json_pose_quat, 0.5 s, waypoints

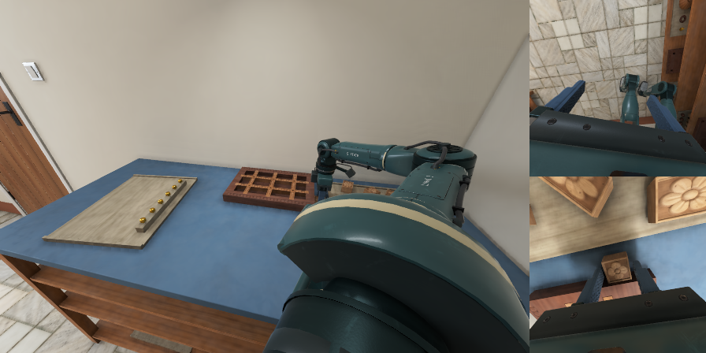R 212 -684 35, 0 0 -100, -36 93 0, 53. L 300 280 148, 1 1 -100, 0 -100 -1, 110. Base. Head -57 30. Camera 78 -76 469, 47 -73 -50, -84 -54 0
{"right": {"position": [0.212, -0.684, 0.035], "rotation": [0.002, 0.182, -0.983, -0.002], "gripper": 0.053}, "left": {"position": [0.300, 0.280, 0.148], "rotation": [0.003, -1.000, 0.000, -0.004], "gripper": 0.110}, "base": [0.000, 0.000, 0.000], "head": [-0.999, 0.522]}

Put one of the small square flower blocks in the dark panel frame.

{"right": {"gripper": 0.033}, "left": {"rotation": [0.000, -1.000, 0.000, 0.000]}, "head": [-0.996, 0.520]}
